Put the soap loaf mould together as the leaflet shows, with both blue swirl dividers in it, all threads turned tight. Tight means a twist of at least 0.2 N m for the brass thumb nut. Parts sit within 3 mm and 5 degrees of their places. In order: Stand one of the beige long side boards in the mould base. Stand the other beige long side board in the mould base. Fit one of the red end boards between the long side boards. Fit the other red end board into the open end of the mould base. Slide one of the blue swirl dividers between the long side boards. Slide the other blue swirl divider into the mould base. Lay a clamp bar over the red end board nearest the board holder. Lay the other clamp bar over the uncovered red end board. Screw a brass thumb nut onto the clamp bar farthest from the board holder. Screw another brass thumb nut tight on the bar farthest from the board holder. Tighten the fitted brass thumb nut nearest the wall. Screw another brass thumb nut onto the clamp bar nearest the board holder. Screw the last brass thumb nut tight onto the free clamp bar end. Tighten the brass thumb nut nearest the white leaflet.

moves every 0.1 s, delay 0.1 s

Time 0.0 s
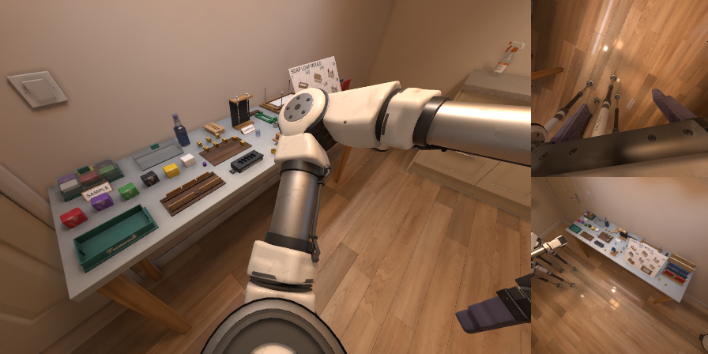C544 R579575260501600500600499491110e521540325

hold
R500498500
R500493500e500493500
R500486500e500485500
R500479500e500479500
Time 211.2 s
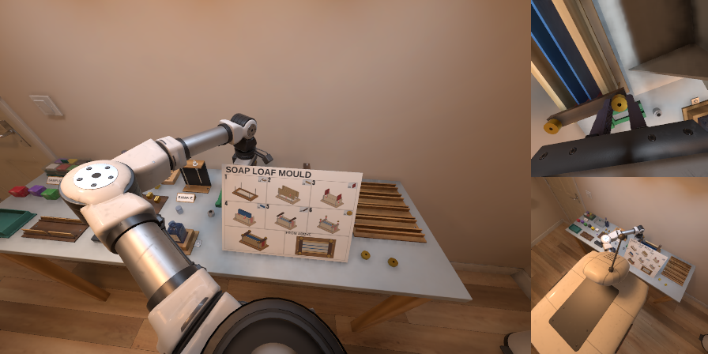C544 R485627377500600501465501406025e435560301

R500501500500556500500
R500501499500555500500
R500501499499555500500
R500501500499555500500
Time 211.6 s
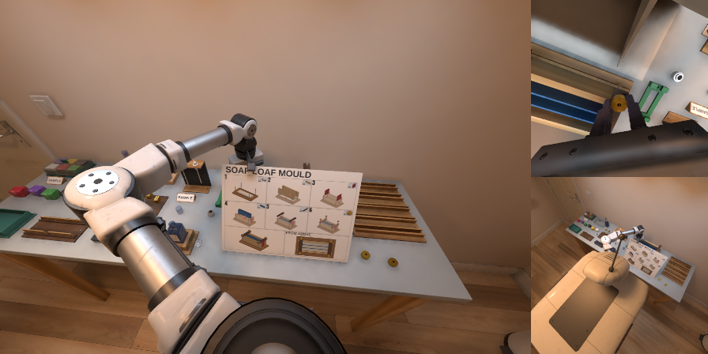C544 R485627377500600501409501459025e434563301

R500501500500555500500
R500501500500555500500
R500501500499555500500
R500501499500555500500
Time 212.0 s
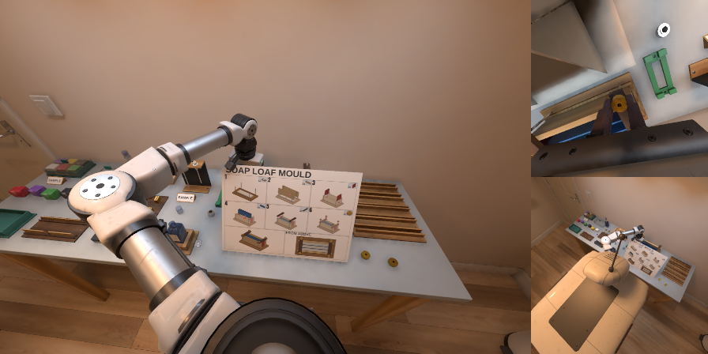C544 R485627377500600501407500537024e434566302

R500501499500555500500e498510501
R500501499499554500500
R500501499499554500500
R500501499499551500500
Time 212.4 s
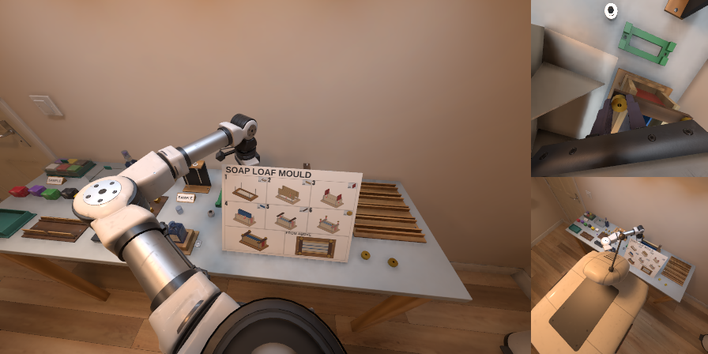C544 R485627377500600501460499592024e433569302

R500501499499533500500
R500501499500513500500
hold
hold
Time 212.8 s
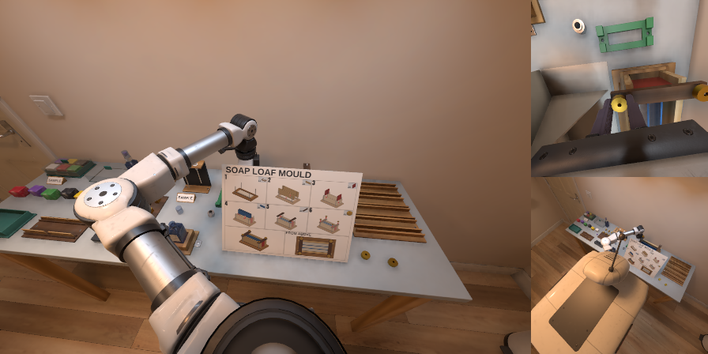C544 R485627377501600501499499600024e433571302

R500501499499500501512
hold
hold
hold
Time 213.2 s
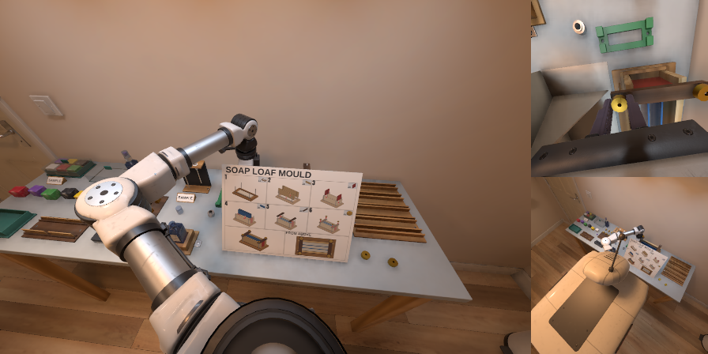C544 R485627376500600501499499600032e433570302

R500500500500495500500
R500499501500475500500
R499499501500452500500
R500499500501440500500
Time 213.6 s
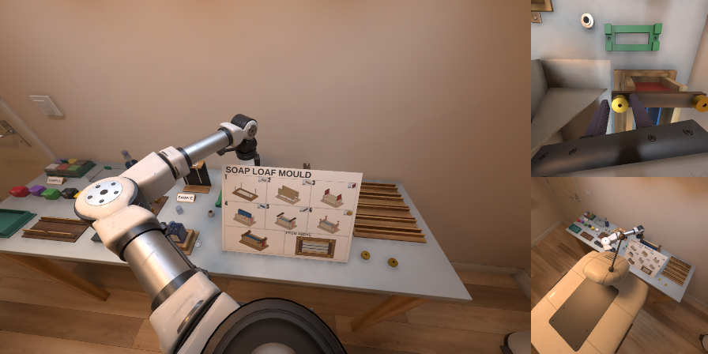C544 R485627377500600500476499597036e433570302

R500500500501438500500
R500500500500438500500
R500500500500438500500
R500500500500438500500e500496499
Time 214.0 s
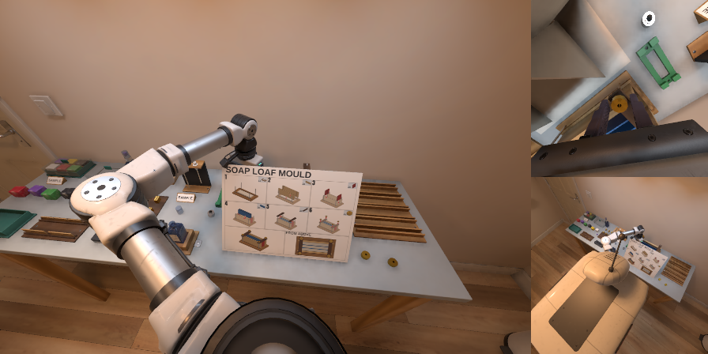C544 R485627377500600500409500542036e434567302

R500500500501438500500
R500500500500437500500
R500499500500437500500
R500500500500438500500
